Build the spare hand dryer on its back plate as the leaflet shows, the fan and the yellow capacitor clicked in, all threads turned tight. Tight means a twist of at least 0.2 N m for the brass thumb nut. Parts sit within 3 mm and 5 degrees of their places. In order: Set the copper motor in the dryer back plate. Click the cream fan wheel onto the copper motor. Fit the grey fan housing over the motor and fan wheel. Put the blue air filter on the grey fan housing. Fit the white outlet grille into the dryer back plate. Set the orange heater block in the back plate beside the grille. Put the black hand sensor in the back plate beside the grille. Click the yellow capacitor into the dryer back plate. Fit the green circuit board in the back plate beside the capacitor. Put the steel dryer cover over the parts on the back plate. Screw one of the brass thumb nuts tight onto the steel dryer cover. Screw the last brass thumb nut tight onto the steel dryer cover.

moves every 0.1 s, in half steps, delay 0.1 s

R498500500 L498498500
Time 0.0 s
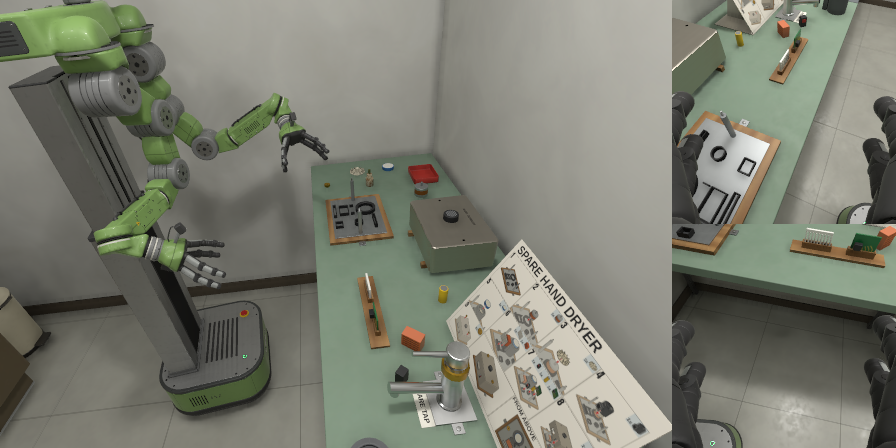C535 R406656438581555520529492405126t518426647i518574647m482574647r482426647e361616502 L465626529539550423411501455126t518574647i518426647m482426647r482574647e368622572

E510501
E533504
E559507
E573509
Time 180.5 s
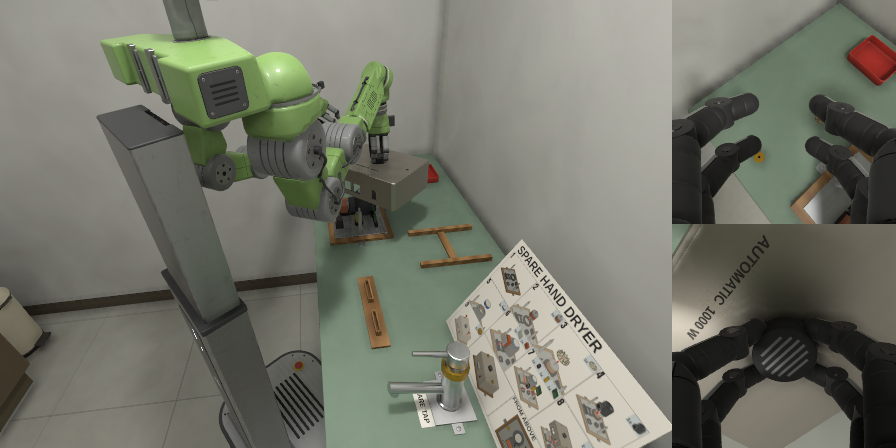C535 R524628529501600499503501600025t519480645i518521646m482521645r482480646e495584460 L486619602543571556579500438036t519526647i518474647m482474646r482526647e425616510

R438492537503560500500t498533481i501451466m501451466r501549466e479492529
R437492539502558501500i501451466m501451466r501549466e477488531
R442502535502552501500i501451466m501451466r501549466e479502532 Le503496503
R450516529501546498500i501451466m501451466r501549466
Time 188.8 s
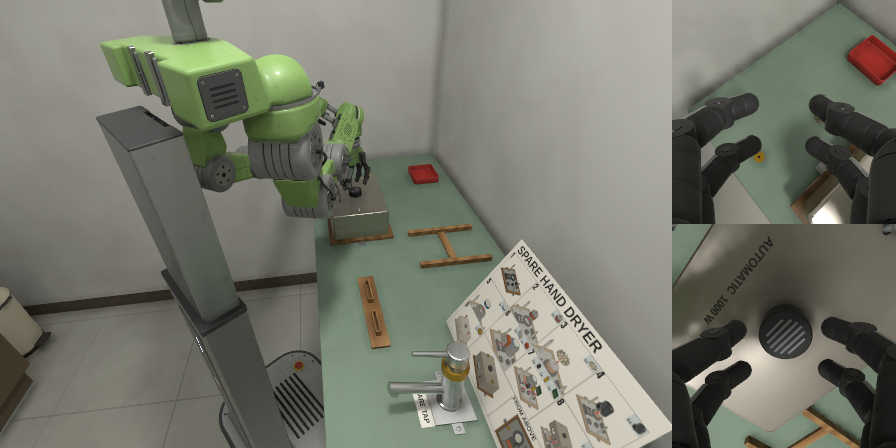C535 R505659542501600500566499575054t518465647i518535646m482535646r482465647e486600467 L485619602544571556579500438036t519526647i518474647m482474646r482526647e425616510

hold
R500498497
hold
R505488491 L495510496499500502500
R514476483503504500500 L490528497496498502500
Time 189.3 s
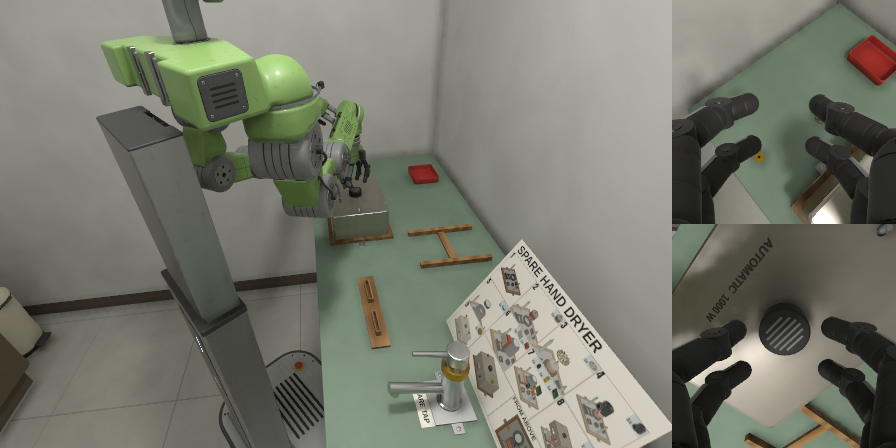C535 R505658542501600499566500576054t518465647i518535646m482535646r482465647e487599467 L485619602544571556579500438036t519526647i518474647m482474646r482526647e426616510

R530470470509510495500 L485548496493496505500
R548472454519518490500 L480564496490494510500
R558476442530524489500 L475580495487492513500
R565476437541528488500 L471592494486490514500
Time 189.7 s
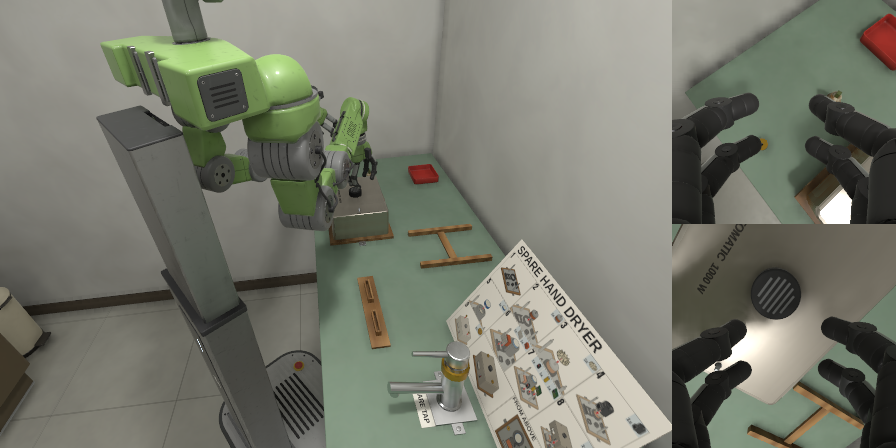C535 R513652536506599509572489569054t518465647i518535646m482535646r482465647e487602459 L482631602538576552581500441036t519526647i518474647m482474646r482526647e424618509

R568476434546532486500e490572390 L468604494485488511500e497508497
R569474432547536487500 L466608498482488509500
R573474431545540493500 L466608498481488510500
R580472429541544498500 L467602499478490511500
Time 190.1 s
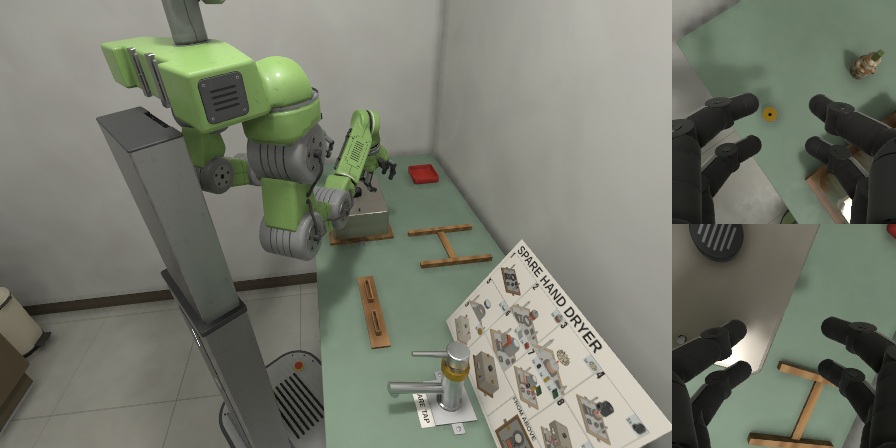C535 R527647523520590538583464542054t518465647i518535646m482535646r482465647e485616436 L475653601528585545585500447036t519526647i518474647m482474646r482526647e423620507

R585470425530550504500 L473596498478490511500
R588468425519554511500 L480582499483492512500
R590468426514556514500 L490564500491496508500
R589468423511558515500 L496550499
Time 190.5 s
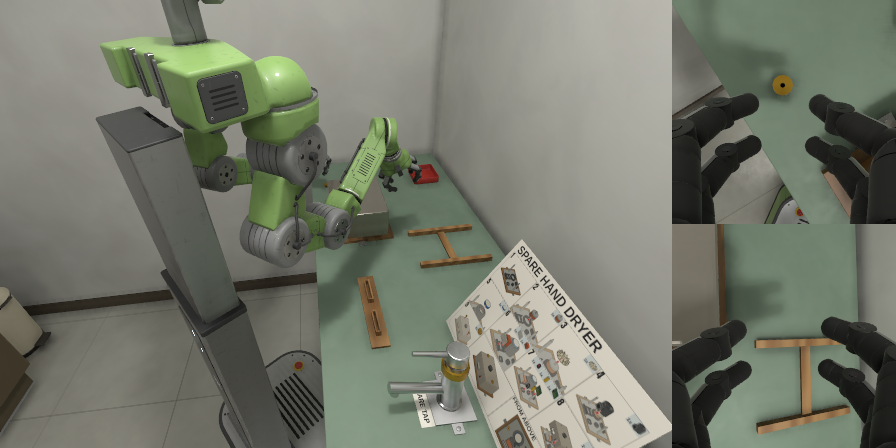C535 R546640508532583546593464501054t518465647i518535646m482535646r482465647e484619423 L470672601518592534588500453036t519526647i518474647m482474646r482526647e424622511

R588466422511558515500 L498532496499500502500
R588466422513558513500
R589468423514558511500
R589466423514556509500
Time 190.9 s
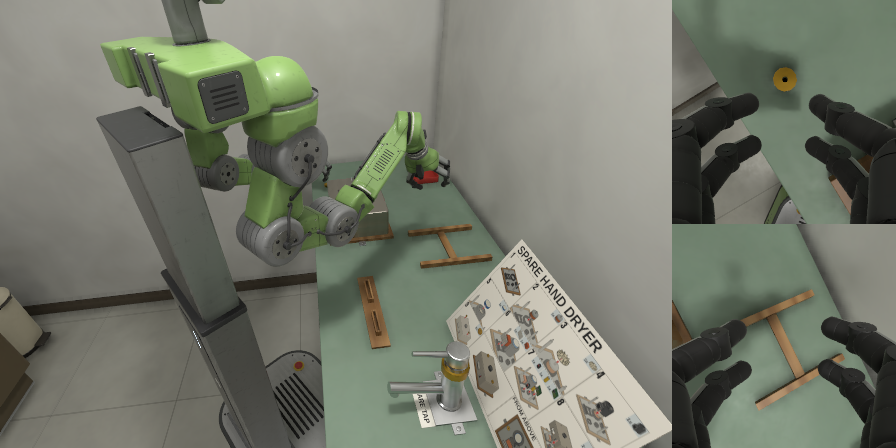C535 R565633492540583539588476460054t518465647i518535646m482535646r482465647e488616421 L469678601517593533588500453036t519526647i518474647m482474646r482526647e424623511

R589466423513554506500
R588468425514550501500
R585468425518546497500
R581468427524540494500
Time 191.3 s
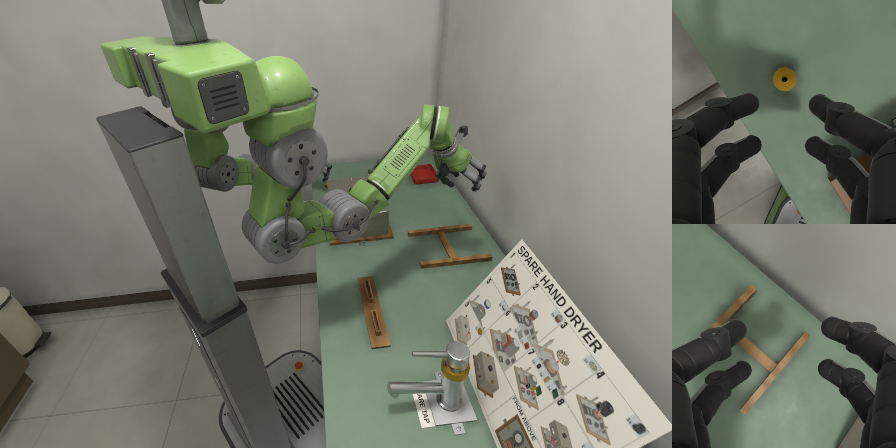C535 R584626477550581531567486428054t518465647i518535646m482535646r482465647e494612421 L470678601517593533588500453036t519526647i518474647m482474646r482526647e424623511

R575470432525532492500
R564476441522522492500
R551480454516516493500
R538486464512512495500 L498500499
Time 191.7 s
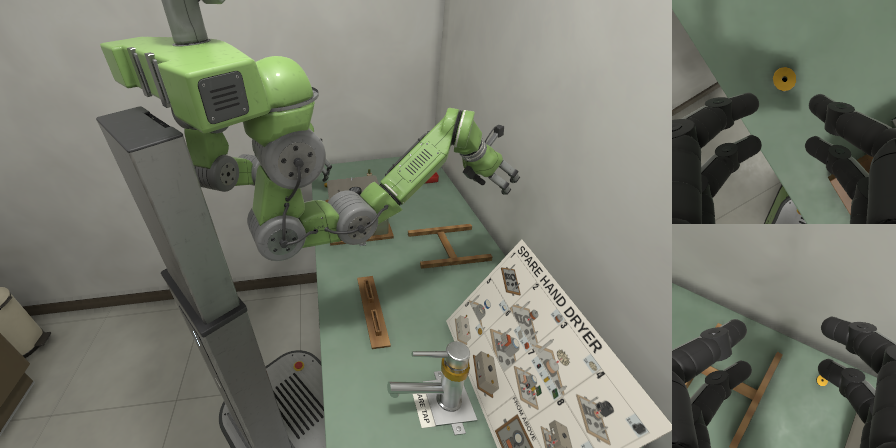C535 R601620462560573532549498413054t518465647i518535646m482535646r482465647e500611417 L469678601517593533588500453036t519526647i518474647m482474646r482526647e424623511

R523490478
R509494489503502500500
hold
hold
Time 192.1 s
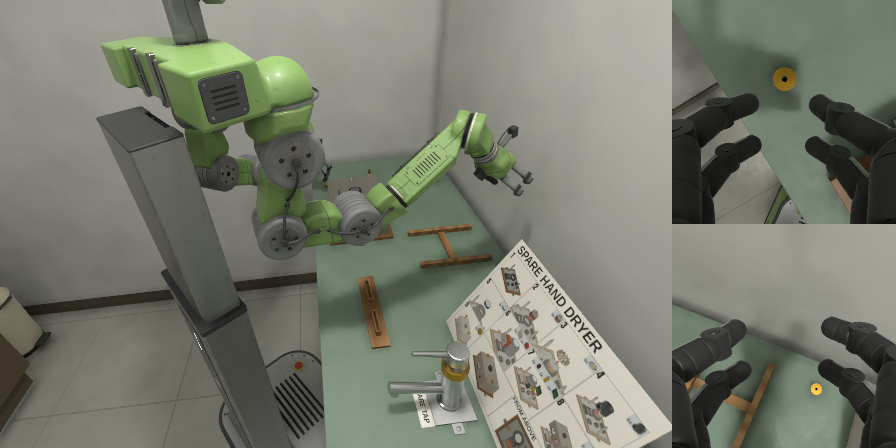C535 R604619460562571533547500412054t518465647i518535646m482535646r482465647e501611416 L470678601517593533588500453036t519526647i518474647m482474646r482526647e424623511

R497498500
hold
hold
R497500503
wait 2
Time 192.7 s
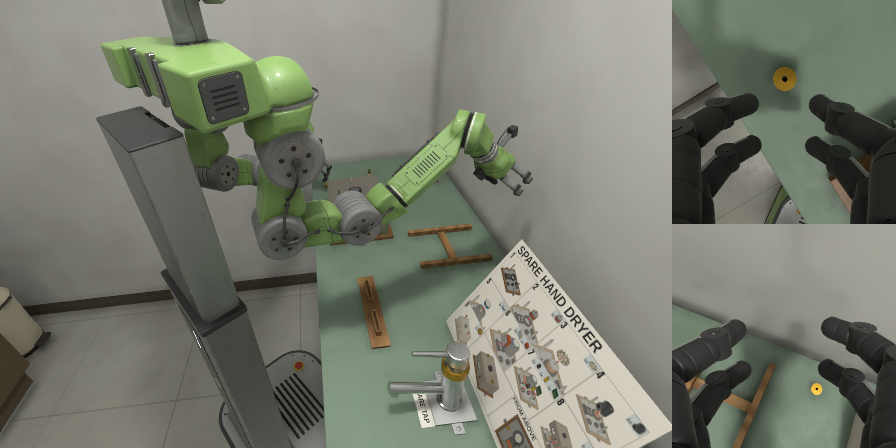C535 R604619460562571533547500412054t518465647i518535646m482535646r482465647e501611416 L469678601517593533588500453036t519526647i518474647m482474646r482526647e424623511

hold
L504508508492502504500
L509516518482502509500
L512518523476504514500
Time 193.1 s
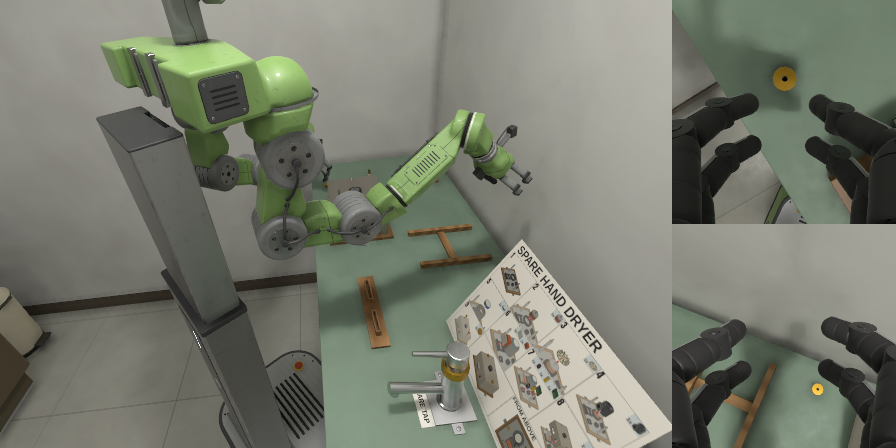C535 R604619460562571533547500412054t518465647i518535646m482535646r482465647e501611416 L470679601516594531588500453036t519526647i518474647m482474646r482526647e425623513

L509518520474506515500
Re503512503 L507516516476506514500e536468569
L505516512477504512500
L504518508480504512500
